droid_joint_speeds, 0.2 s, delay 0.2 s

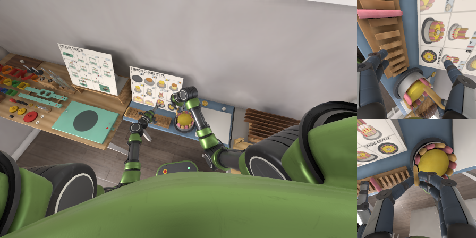R joints -16 5 106 23 -79 142, 511 -61 182, 1 -2 -100, -58 -82 2, 6, tips 0 -12 145, 12 11 146, -12 11 147. L joints -3 -12 94 85 -32 90, 535 93 108, 53 -37 -76, 62 -44 65, 116, tips 0 67 145, 12 -66 147, -12 -66 146. Torso joints 770. Base. Camera 92 -8 933, 41 -6 -91, -14 -99 0

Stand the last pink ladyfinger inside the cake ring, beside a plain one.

[0.00, 0.01, -0.01, 0.00, 0.00, 0.00, 1.00, 0.000, 0.000, 0.000, 0.000, 0.000, 0.000, 0.000, 0.000, 0.000, 0.00, 0.64, -0.50, -1.59, -0.88, 1.44, 0.08, 0.000, 0.000, 0.000, 0.000, 0.000, 0.000, 0.000, 0.000, 0.000, 0.000, 0.000, 0.000, 0.00]
